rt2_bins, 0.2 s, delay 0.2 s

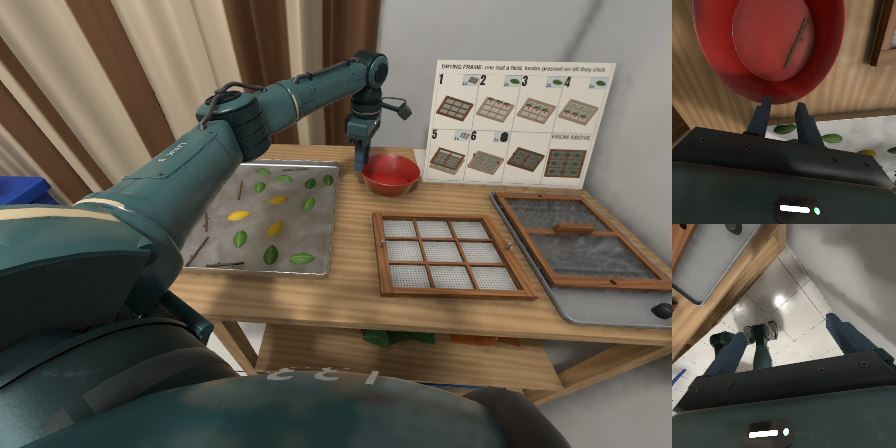R 418 -360 130, 0 0 -100, 0 -100 0, 110. L 626 293 71, 2 0 -100, -99 -15 -2, 34. Base. Head 32 44. Camera 99 43 410, 61 38 -70, 53 -85 0

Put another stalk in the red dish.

0 128 128 128 128 128 128 0 119 164 128 129 128 153 177 128 128 128 128 128
